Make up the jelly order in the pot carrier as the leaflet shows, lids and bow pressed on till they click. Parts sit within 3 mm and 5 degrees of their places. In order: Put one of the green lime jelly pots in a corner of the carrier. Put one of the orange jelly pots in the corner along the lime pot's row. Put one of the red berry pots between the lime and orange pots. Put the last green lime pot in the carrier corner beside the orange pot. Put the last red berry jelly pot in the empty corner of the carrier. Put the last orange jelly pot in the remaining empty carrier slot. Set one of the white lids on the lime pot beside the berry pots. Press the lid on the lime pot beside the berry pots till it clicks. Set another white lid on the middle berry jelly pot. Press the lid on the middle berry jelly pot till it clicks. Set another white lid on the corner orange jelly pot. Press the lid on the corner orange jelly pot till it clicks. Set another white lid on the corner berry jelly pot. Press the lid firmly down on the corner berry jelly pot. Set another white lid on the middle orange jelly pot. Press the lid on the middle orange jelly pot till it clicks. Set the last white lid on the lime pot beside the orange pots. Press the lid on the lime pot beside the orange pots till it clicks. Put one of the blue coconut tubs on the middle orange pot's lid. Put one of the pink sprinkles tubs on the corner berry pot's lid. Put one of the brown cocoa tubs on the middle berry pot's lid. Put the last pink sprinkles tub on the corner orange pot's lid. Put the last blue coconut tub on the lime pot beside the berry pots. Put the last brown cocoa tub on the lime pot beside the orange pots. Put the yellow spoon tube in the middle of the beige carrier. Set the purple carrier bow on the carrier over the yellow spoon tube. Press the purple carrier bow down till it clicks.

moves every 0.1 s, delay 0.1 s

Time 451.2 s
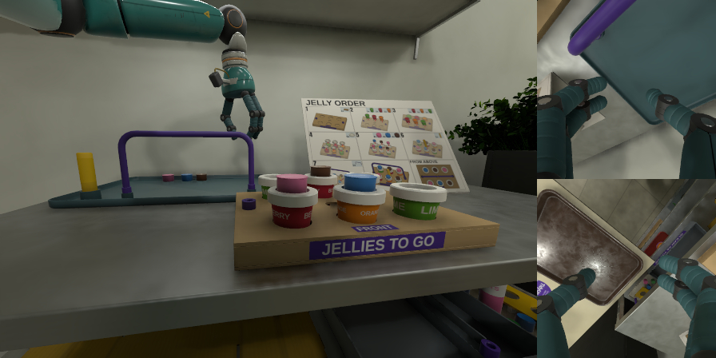C509 R592469247500600501426500568067t500457645i512542646m488542647e607423174 L478490373507599511416500554042t500530645i512471647m488471647e413444326 E543509

L458511532501495500500
L457511531500496500500
L456511529500496500500
L455512527501496500500
L454513525501496501500
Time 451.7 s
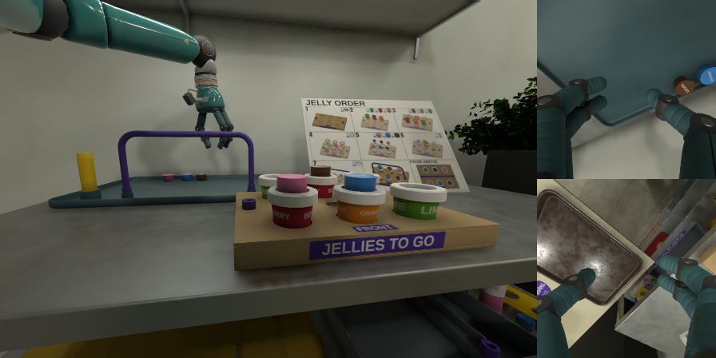C509 R592469247500600501426500568067t500457645i512542646m488542647e607423174 L455496390507599511411501546042t500530645i512471647m488471647e408446323 E543509

L453513523501495501500
L452513521501495500500
L451514519500496500500
L451515517500496501500
L452516517501496501500
